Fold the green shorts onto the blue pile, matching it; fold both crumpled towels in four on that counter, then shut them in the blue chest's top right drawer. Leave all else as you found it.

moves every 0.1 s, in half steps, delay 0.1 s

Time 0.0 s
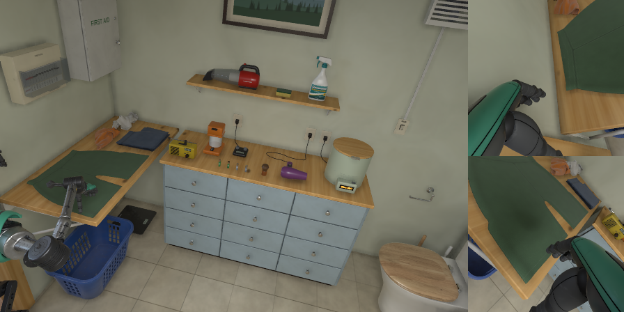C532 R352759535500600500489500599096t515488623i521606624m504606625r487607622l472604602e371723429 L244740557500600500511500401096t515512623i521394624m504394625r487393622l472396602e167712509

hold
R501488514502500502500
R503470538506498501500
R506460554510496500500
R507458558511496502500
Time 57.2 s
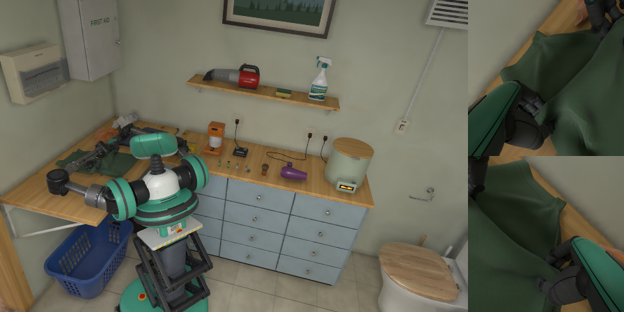C532 R335783684500600500401500511005t517540623i523559625m504561625r487557622l472557609e440743659 L323783639500600500587500450004t516458622i520439625m504441625r488444622l472443609e322738544

R502474500r501498499 L503474497l500501500
R504472499i497482493m501489496 L504474499
R504470501501502504500t503530484i497481493r500497499l500499500 L502472500501500504500e502482500
R504468501501502506500i498480492 L503470497503500505500
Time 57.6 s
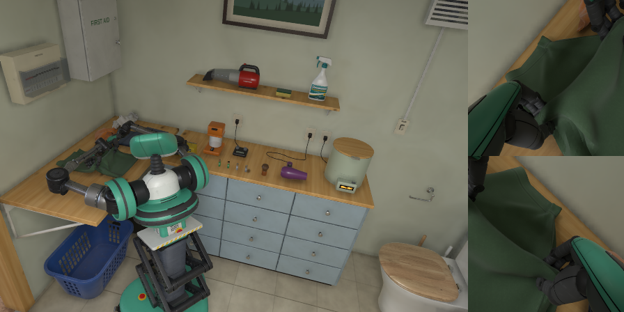C532 R336778684499600500401499512005t517541623i520560625m504561625r487556622l472557609e441741659 L324778639499600500587501450004t516458622i520439625m504441625r488444622l472444609e322735544

R506464501502500508500t503530484m501489495 L505466497503500505500
R506462501502500508500 L505464497504498507500
R506462499502502508500r501498500 L506462499504498507500
R508462500500502508500e516482509 L506462499504500507500
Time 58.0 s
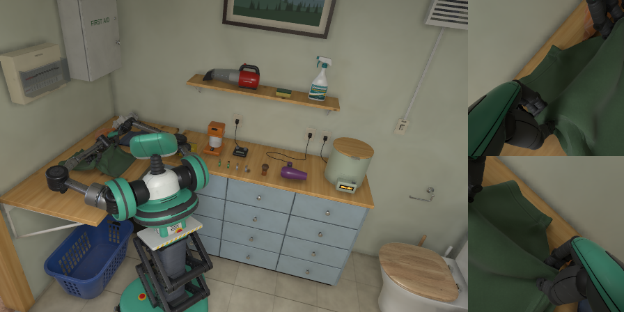C532 R337769684492600501401492513004t516541623i519560625m504560625r487555622l472556609e444739661 L325769639493600504587508451004t516458622i520439626m504441625r488444622l472444609e322732544

R508458500500500508500 L507458496503500505500
R508456500502500508500 L507454496503500505500
R508454498501502506500 L507454496504500507500
R508450498499502506500 L507454496504500507500t503472485
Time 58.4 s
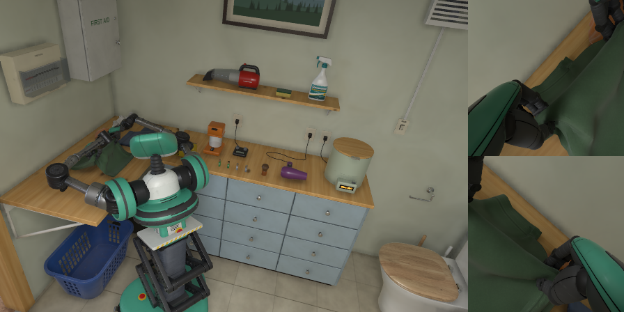C532 R338759683487599502402487513004t516541623i519560625m504560625r487555622l472556609e448735662 L326759638488599507586514451004t516458622i520438626m504441625r488444622l472444609e323729544

R510448500500500508500 L507450496504500507500e506474499
R510452500502500508500 L509450496501500506500r500503500
R506470499 L508468498501500504500i500522491m500510496
R504490499 L502488500
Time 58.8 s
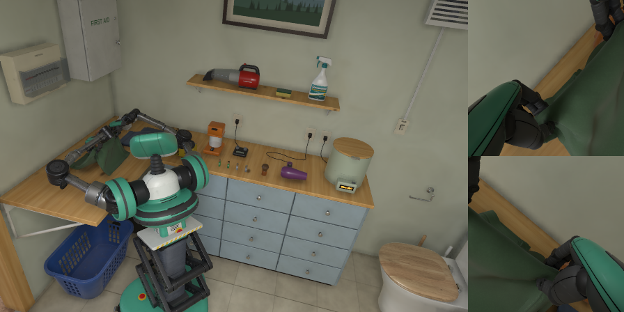C532 R339751683483598502402482513004t516541623i519560625m504560625r487555622l472556609e450733663 L328751638485598509585517451003t516458622i519438626m504441625r487445623l472444609e324724544

R500500500
hold
hold
hold
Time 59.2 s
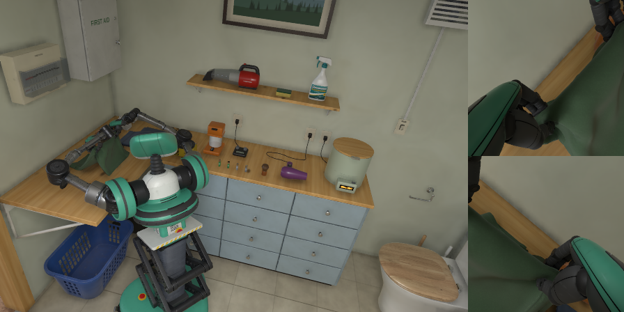C532 R339751683483598502402483513004t516541623i519560625m504560625r487555622l472556609e450733663 L327751638485598509585517451003t516458622i519438626m503441625r487445623l472444609e324724544

hold
R506482499501502506500 L505482497503500503500
R510466498503502512500 L509466496506500509500
R512458499501500514500 L511458495507498513500
R512458499501500512500 L511460495505498511500
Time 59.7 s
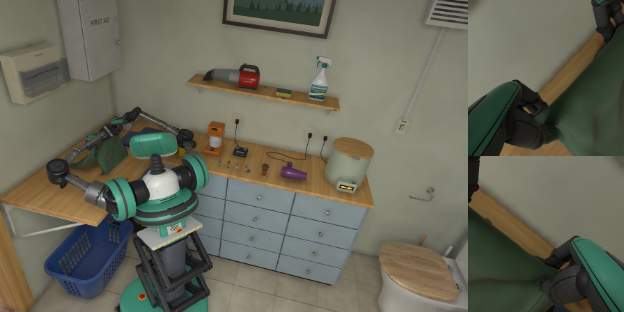C532 R341744683475597503404475513004t516541623i519560625m504560625r487555622l472556609e453732664 L329744638478597512584525452003t516458622i519438626m503441625r487445623l472444609e325722544

R512460497503502512500e522488505 L511460495505500511500
R512460497503502514500e524488507 L509460496507500511500
R512458497503502514500e522492505 L511460495507500511500
R512460499501502512500e517496504 L511462495507500511500
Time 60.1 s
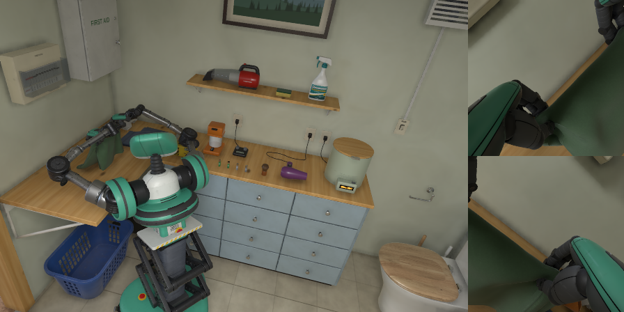C532 R342737683468594505407467514004t516541623i519560625m504560625r487555622l472556609e458731666 L330737638472595516582533453003t516458622i519438626m503441625r487445623l472444609e326719544

R512458497501500514500e522494505 L511460495507500513500
R512460497503500514500 L511462495507500511500
R512460497503502512500 L509460496505500511500
R512456499501502512500 L509458496507500511500e510476498
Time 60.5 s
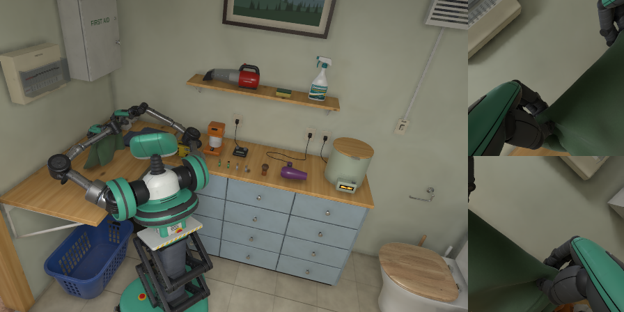C532 R344729682459591507410458514004t516541623i519560625m504560625r487555622l472556609e462730666 L332728637464591521579542455003t516457622i519438626m503441625r487445623l472444609e327716544

R512458497501502514500 L511460495507500511500i501523491
R512460497503502514500 L511460495507500511500
R512462497503500512500 L509462496507500511500t503472485
R510460498501500512500 L509460496507500511500
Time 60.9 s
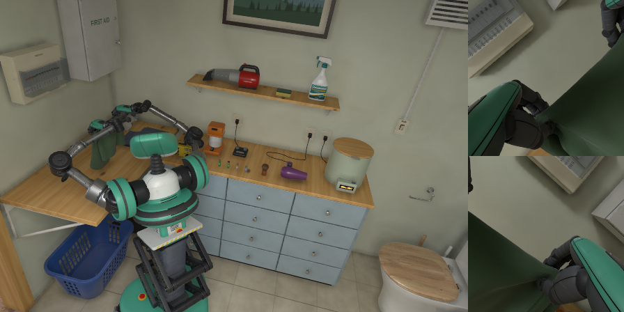C532 R346719682449586508415449514004t516541623i519560625m504560625r487555622l472556609e466729667 L334719637456586526574551457003t517457622i520438626m503441625r487445623l472444609e329712544

R510460498501502514500 L511462495507498511500
R510462498503502514500 L511464495507498511500l500501500
R508476498 L507476496504500507500
hold
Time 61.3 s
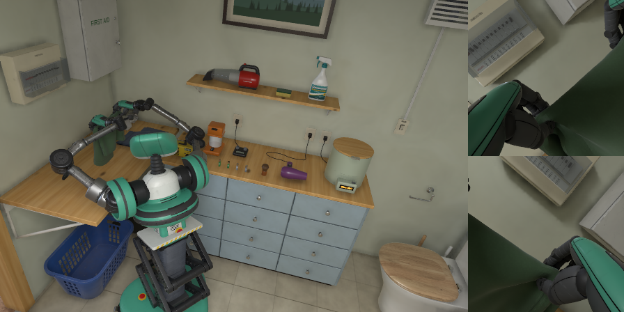C532 R348712681444582510419443514004t516541623i519560625m504560625r487555622l472556609e468728667 L336712636450582528571557459003t517457622i520437626m503441625r487445623l472445609e330709544

hold
hold
hold
hold
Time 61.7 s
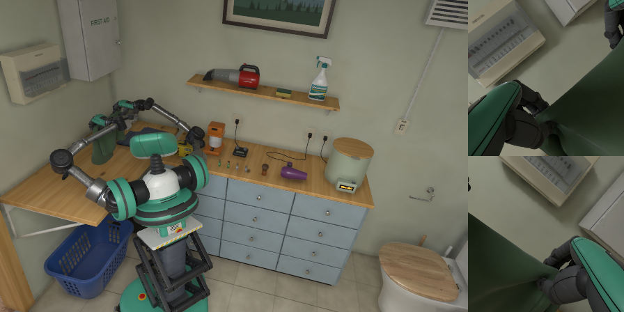C532 R348713681444582510419443514004t516541623i519560625m504560625r487555622l472556609e468728667 L336713636450582528571557459003t517457622i520437626m503441625r487445623l472445609e330709544

hold
hold
hold
hold
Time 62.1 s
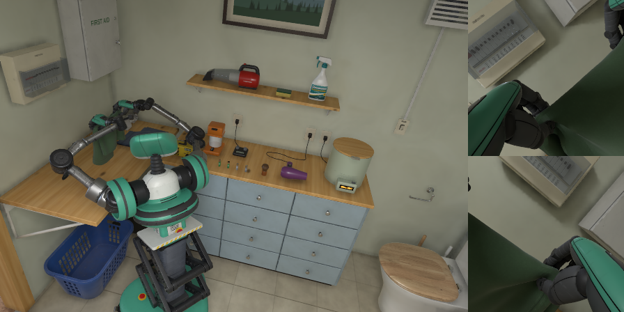C532 R348713681444582510419443514004t516541623i519560625m504560625r487555622l472556609e468728667 L336713636451582528571557459003t517457622i520437626m503441625r487445623l472445609e330709544

hold
hold
hold
hold
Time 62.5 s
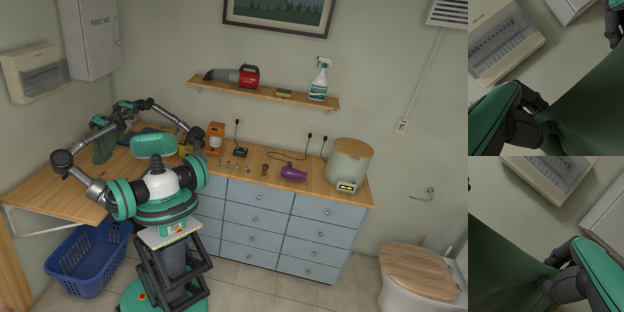C532 R348713681444582510419443514004t516541623i519560625m504560625r487555622l472556609e468728667 L336713636451582528571557459003t517457622i520437626m503441625r487445623l472445609e330710544

hold
hold
hold
hold
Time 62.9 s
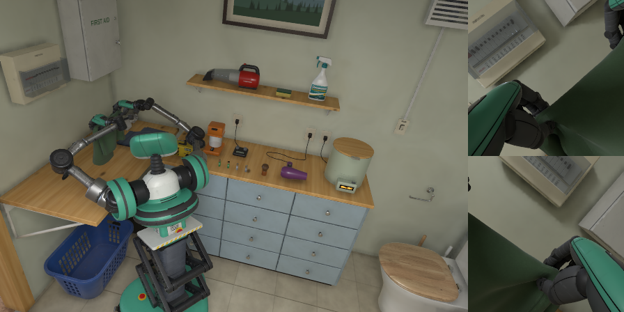C532 R348713681444582510419443514004t516541623i519560625m504560625r487555622l472556609e468728667 L336713636451582528571557459003t517457622i520437626m503441625r487445623l472445609e330710544

hold
hold
hold
hold
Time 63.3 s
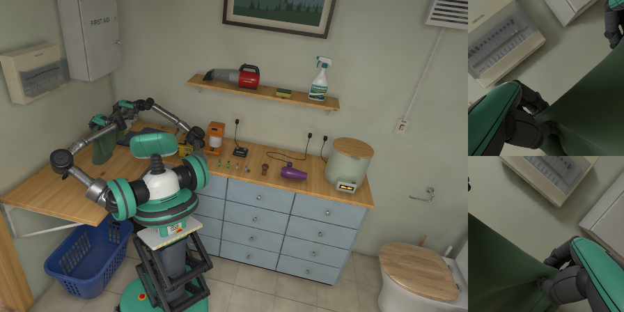C532 R348713681444582510419443514004t516541623i519560625m504560625r487555622l472556609e468728667 L336713636451582528571557459003t517457622i520437626m503441625r487445623l472445609e330710544

hold
hold
hold
hold
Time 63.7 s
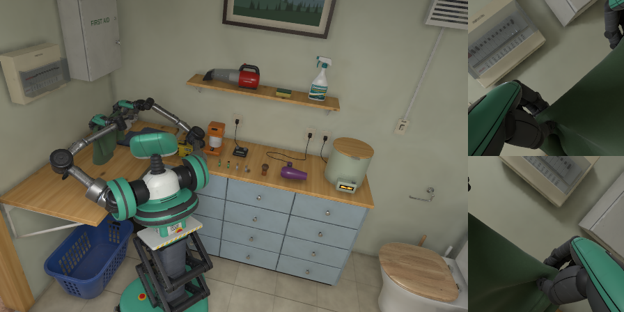C532 R348713681444582510419443514004t516541623i519560625m504560625r487555622l472556609e468728667 L336713636451582528571557459003t517457622i520437626m503441625r487445623l472445609e330709544

hold
hold
hold
B502500500
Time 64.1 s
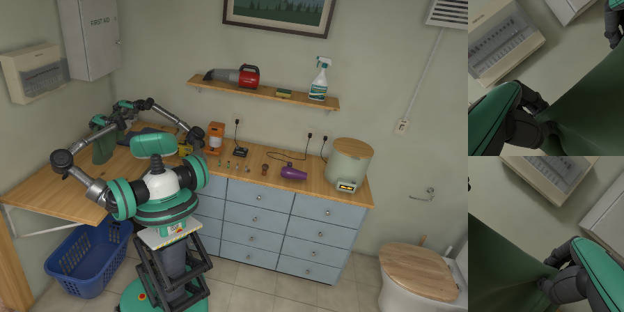C532 R348713681444582510419443514004t516541623i519560625m504560625r487555622l472556609e468728667 L336713636450582528571557459003t517457622i520437626m503441625r487445623l472445609e330709544

B506499498
B512498495
L499500504 B518497492
B523497490
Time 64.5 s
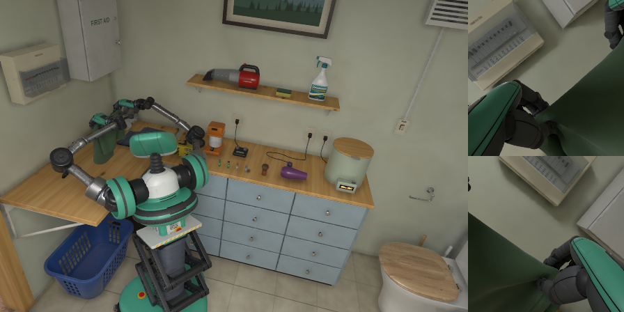C532 R347712687444582511419443515004t516541623i519560625m504560625r487555622l472556609e467728671 L335712642451582529571557458003t517457622i520437626m503441625r487445623l472445609e328709550

B526496488
B529496486
B532496485
B534495485
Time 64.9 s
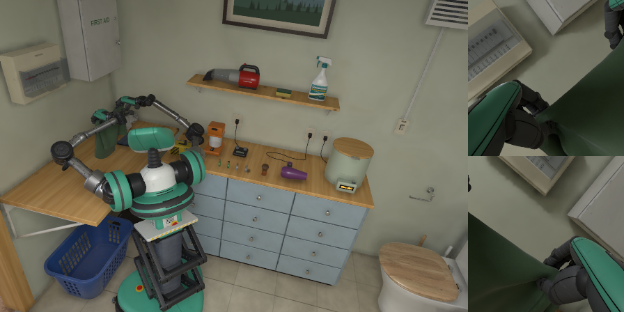C532 R346712704444582513420443519004t516541623i519560625m504561625r487555622l472556609e466728681 L332712660452582532569557455003t517457622i520437626m503441625r487445623l472445609e322709566

B535495485
B534495484
B532495485
B530496487
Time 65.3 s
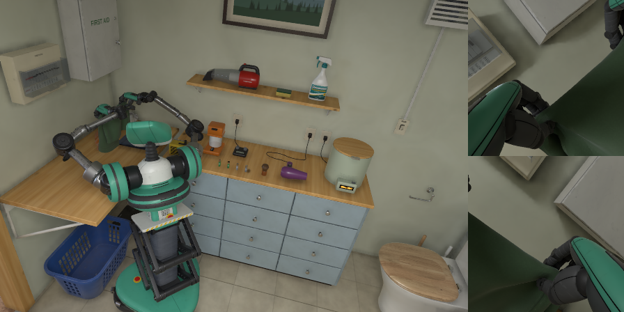C532 R346713722445582516421443522004t516541623i519560625m504561625r487555622l472556609e464728693 L329713678454582533567557452003t517457622i520437626m503441625r487445623l472445609e315710585

B527496488
B522497490
B517498492
B512498494
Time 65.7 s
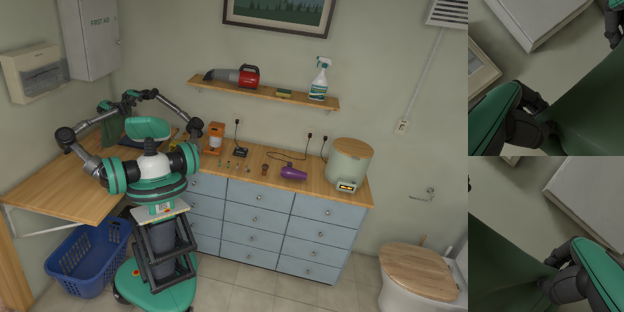C532 R346713733446582517422443525004t516541623i519560625m504561625r487555622l472556609e464728701 L328713690455582535565557450003t517457622i520437626m503441625r487445623l472445609e311709598

B506499497
hold
hold
hold
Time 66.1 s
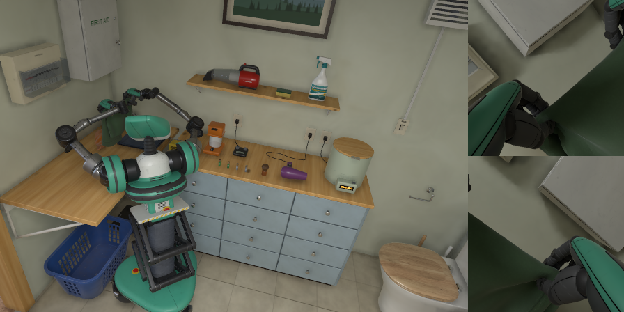C532 R347713733446582517422443525004t516541623i519560625m504561625r487555622l472556609e464728702 L329712690455582535565557450003t517457622i520437626m503441625r487445623l472445609e311709600

hold
hold
hold
hold
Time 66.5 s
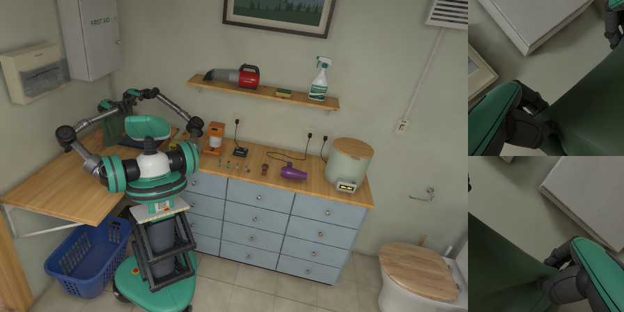C532 R346713733446582517422443525004t516541623i519560625m504561625r487555622l472556609e464728702 L328713690455582535565557450003t517457622i520437626m503441625r487445623l472445609e311709600

hold
hold
hold
hold
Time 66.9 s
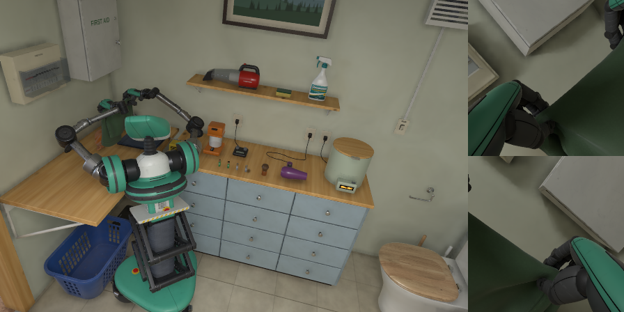C532 R347713733446582517422443525004t516541623i519560625m504561625r487555622l472556609e464728702 L328713690455582535565557450003t517457622i520437626m503441625r487445623l472445609e311709600

hold
hold
hold
hold
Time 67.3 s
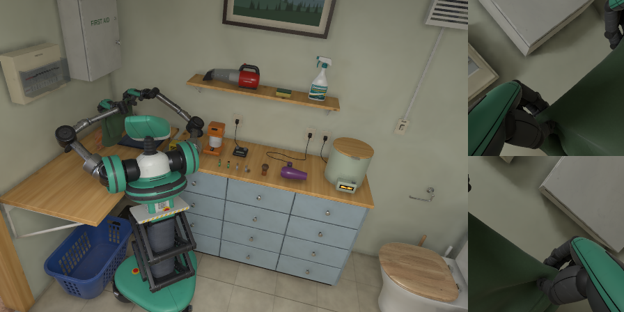C532 R347713733446582517422443525004t516541623i519560625m504561625r487555622l472556609e464728702 L328713690455582535565557450003t517457622i520437626m503441625r487445623l472445609e311709600

hold
hold
hold
hold
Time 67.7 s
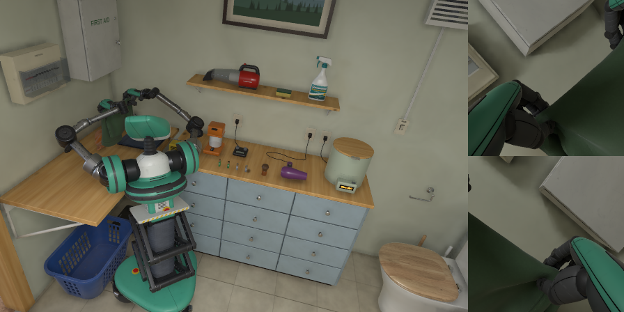C532 R347713733446582517422443525004t516541623i519560625m504561625r487555622l472556609e464728702 L328713690455582535565557450003t517457622i520437626m503441625r487445623l472445609e311709600

hold
hold
hold
hold
hold
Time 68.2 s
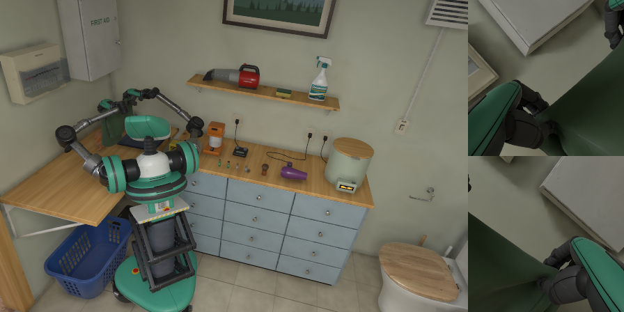C532 R347713733446582517422443525004t516541623i519560625m504561626r487555622l472556609e464728702 L328713690455582535565557450003t517457622i520437626m503441625r487445623l472445609e311709600

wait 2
R503498530 L509498529
R506498562500500502500 L516498560500498500500
R510502578501500504500 L519502574
R509504576501502504500 L518502572
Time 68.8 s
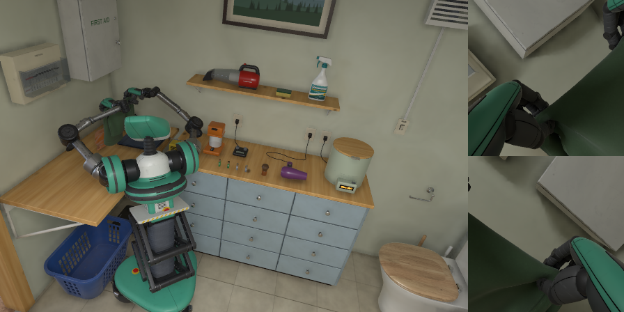C532 R347713742445582517422442525004t516541623i519560625m504561626r487555622l472556609e460730702 L330713698455582534566557450003t517457622i520437626m503441625r487445623l472445609e316709608

R507500568501502504500 L519500563
R508500562503502503500 L517500558502498502500e541494544
R508500560503502503500 L515500556e540494538
R507502558501502504500 L516502554
